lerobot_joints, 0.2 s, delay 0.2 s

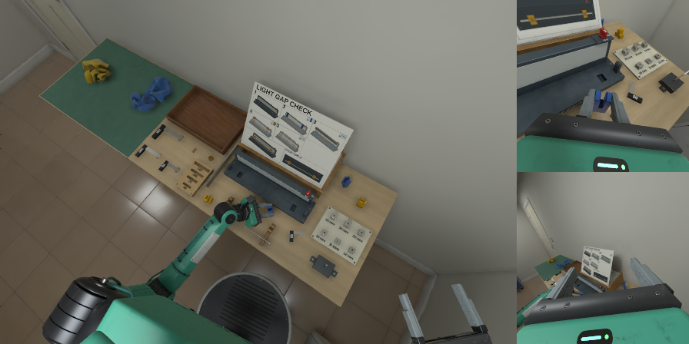R joints 71 126 -77 142 20 18 -105, 393 -389 1421, 83 55 -9, 55 -83 -4, 102. L joints -2 4 -16 104 36 -57 139, 534 36 957, 51 -63 -59, -77 -63 0, 29. Torso joints 867. Base. Camera 287 -95 2022, 33 21 -92, 41 -91 -6
{"right_j1.pos": 71.2, "right_j2.pos": 126.2, "right_j3.pos": -76.9, "right_j4.pos": 141.5, "right_j5.pos": 19.8, "right_j6.pos": 18.1, "right_j7.pos": -104.9, "right_grip.pos": 93, "left_j1.pos": -2.0, "left_j2.pos": 4.0, "left_j3.pos": -16.1, "left_j4.pos": 104.3, "left_j5.pos": 36.1, "left_j6.pos": -56.9, "left_j7.pos": 139.4, "left_grip.pos": 27, "t1.pos": 866.7, "forward.pos": 0.0, "left.pos": 0.0, "turn_left.pos": 0.0}

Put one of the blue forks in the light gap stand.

{"right_j1.pos": 71.2, "right_j2.pos": 126.2, "right_j3.pos": -76.9, "right_j4.pos": 141.5, "right_j5.pos": 19.8, "right_j6.pos": 18.1, "right_j7.pos": -104.9, "right_grip.pos": 93, "left_j1.pos": -1.8, "left_j2.pos": 3.8, "left_j3.pos": -15.9, "left_j4.pos": 105.8, "left_j5.pos": 35.6, "left_j6.pos": -58.4, "left_j7.pos": 140.3, "left_grip.pos": 0, "t1.pos": 866.8, "forward.pos": 0.1, "left.pos": -0.1, "turn_left.pos": 0.0}
